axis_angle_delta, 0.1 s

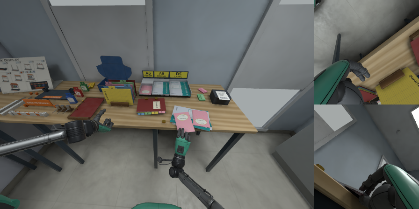R 499 -123 859, 96 -25 -11, 11 -1 99, 3, tips 15 35 125, 24 53 126, 6 53 126, -10 41 66, -22 39 60. L 486 307 983, 100 0 -9, 9 0 100, 54, tips 15 -12 125, 24 -81 126, 6 -81 126, -10 -40 66, -22 -39 60. Base. Head 3 38. Camera 105 5 1403, 76 4 -65, 5 -100 0

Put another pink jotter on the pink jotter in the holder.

right position: 0.0 0.0 0.0; gripper: 0.1; thumb: 0.1 1.3 -0.5; index: -0.2 -0.4 -0.3; middle: -0.1 -0.7 -0.3; ring: 0.0 0.0 -0.3; little: 0.1 0.0 -0.3
left gripper: 5.4; thumb: 0.0 0.0 0.0; index: 0.0 0.0 0.0; middle: 0.0 0.1 0.0; ring: 0.0 0.0 0.0; little: 0.0 0.0 0.0
base: 0.0 0.0 0.0
head: 0.2 -0.1
